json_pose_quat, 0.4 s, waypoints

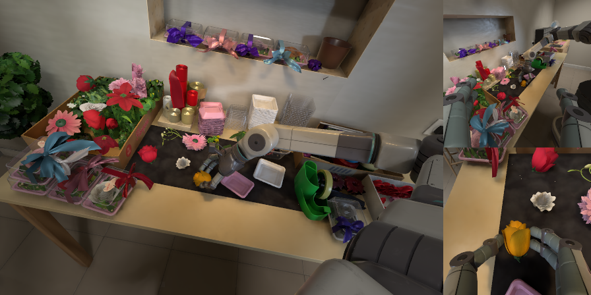R 498 -319 31, 37 44 -82, 77 -64 0, 40, tips 0 -29 146, 12 28 147, -12 27 147. L 578 89 353, -10 -95 -30, -98 14 -14, 126, tips 0 75 145, 12 -74 147, -12 -74 147. Camera 191 -56 582, 49 -51 -71, -60 -79 14
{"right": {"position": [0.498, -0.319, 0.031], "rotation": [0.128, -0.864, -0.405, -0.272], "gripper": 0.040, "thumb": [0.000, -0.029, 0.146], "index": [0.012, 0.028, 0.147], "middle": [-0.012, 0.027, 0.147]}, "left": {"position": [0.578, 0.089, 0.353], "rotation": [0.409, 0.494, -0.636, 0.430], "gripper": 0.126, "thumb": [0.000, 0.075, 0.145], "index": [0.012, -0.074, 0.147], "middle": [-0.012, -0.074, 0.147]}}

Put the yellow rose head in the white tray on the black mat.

{"right": {"position": [0.485, -0.346, 0.088], "rotation": [0.111, -0.887, -0.350, -0.281], "gripper": 0.024, "thumb": [0.000, -0.024, 0.145], "index": [0.012, 0.023, 0.146], "middle": [-0.012, 0.024, 0.146]}}
